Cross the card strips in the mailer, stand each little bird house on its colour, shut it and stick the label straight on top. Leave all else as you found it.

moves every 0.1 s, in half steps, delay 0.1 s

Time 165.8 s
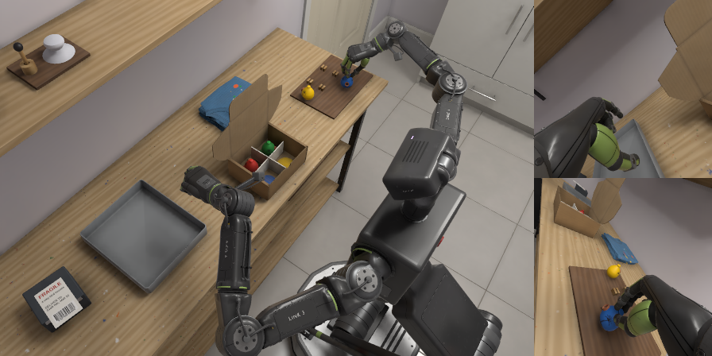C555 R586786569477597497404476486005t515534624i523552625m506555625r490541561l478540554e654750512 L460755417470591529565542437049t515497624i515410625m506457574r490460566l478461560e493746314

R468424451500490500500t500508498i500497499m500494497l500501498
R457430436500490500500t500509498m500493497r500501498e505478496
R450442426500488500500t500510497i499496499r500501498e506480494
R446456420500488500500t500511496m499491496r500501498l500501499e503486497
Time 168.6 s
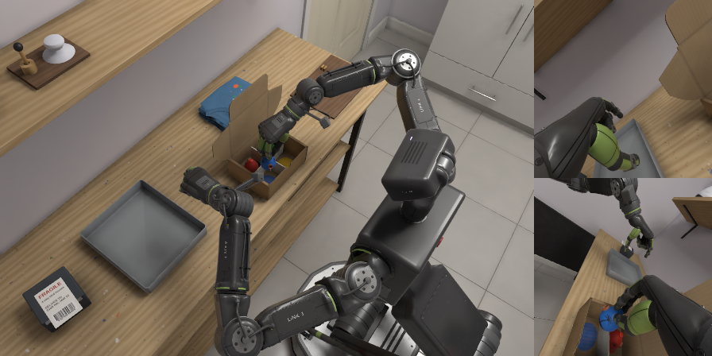C555 R510767456481597486422477442003t515534624i524551625m506555626r490543556l478542551e607722505 L460756417470591529565542437049t515497624i515410625m506457574r490460566l478461560e493746314

hold
hold
hold
R503498503
hold
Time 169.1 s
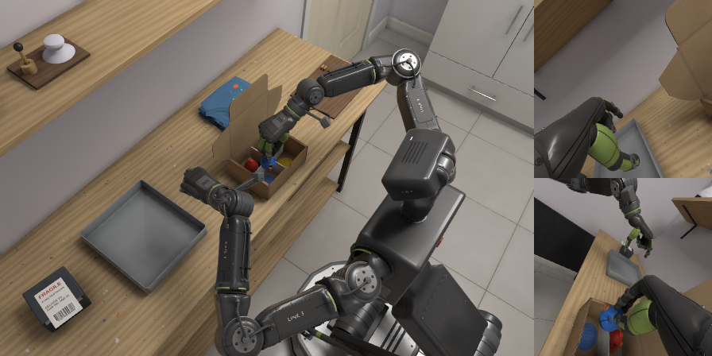C555 R510767456481597486422476442004t515534625i523552625m506555626r490543556l478542551e607722505 L460756417470591529565542437049t515497624i515410625m506457574r490460566l478461560e493746314

hold
hold
R507520502
R509546501
R505568503e496518508
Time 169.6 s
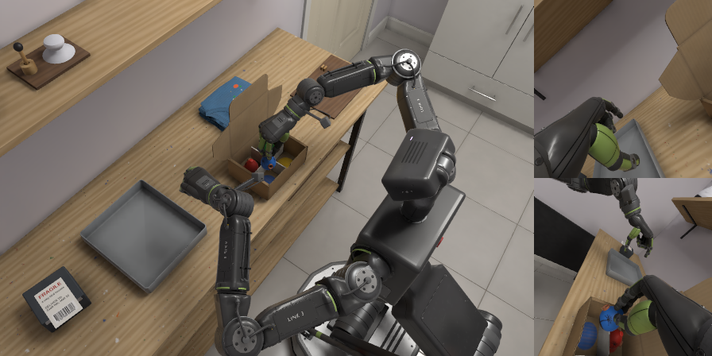C555 R510769456481597486422476442004t515534625i523552625m506555626r490543556l478542551e607723506 L460756417470591529565542437049t515497624i515410625m506457574r490460566l478461560e493746314

R503576501
R502564499
R502548499
R504534499
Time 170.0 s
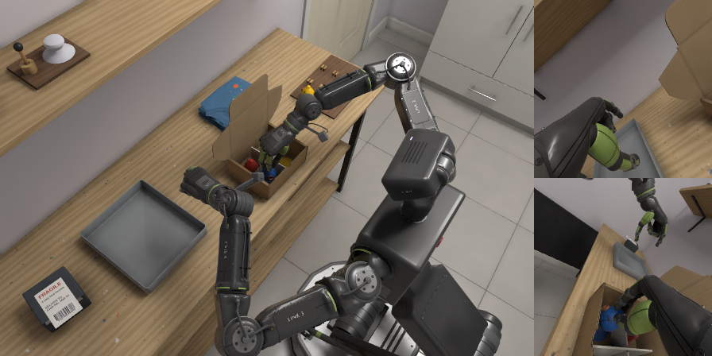C555 R511784456481597486422476443004t515534625i523552625m506555626r490543556l478542551e605728507 L460756417470591529565542437049t515497624i515410625m506457574r490460566l478461560e493746314

R504526499
R503512501
hold
Rt498509497i500497499m500491495
